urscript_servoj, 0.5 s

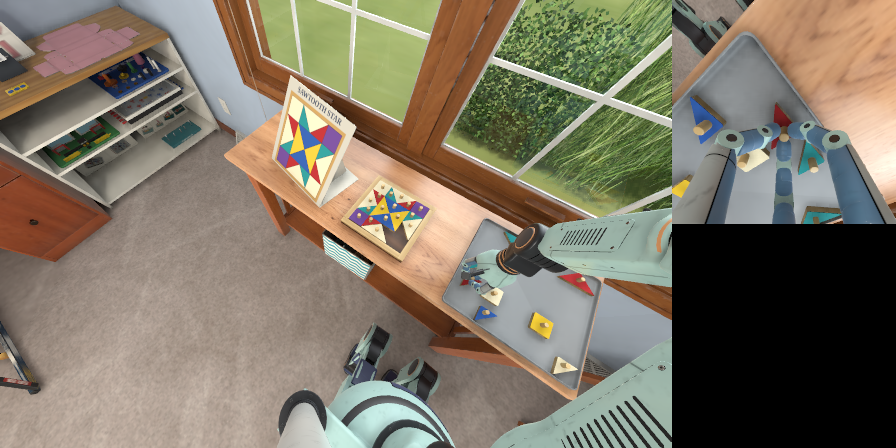R joints -2 25 119 -2 24 -18, 392 16 31, 0 0 -100, 93 36 -1, 11, tips 0 -13 146, 12 7 146, -12 7 146. Torso joints 150. Base. Camera 33 247 689, 35 27 -90, 60 -80 0
servoj([-0.0405, 0.4445, 2.0765, -0.0276, 0.4266, -0.3084])
rq_move(235)
set_thumb([0.000, -0.013, 0.146])
set_index([0.012, 0.007, 0.146])
set_middle([-0.012, 0.007, 0.146])
set_torso([0.150])
set_base([0.000, 0.000, 0.0000])

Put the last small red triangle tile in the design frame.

servoj([-0.0403, 0.4441, 2.0781, -0.0275, 0.4245, -0.3086])
rq_move(255)
set_thumb([0.000, -0.005, 0.144])
set_index([0.002, 0.001, 0.142])
set_middle([-0.002, 0.001, 0.141])
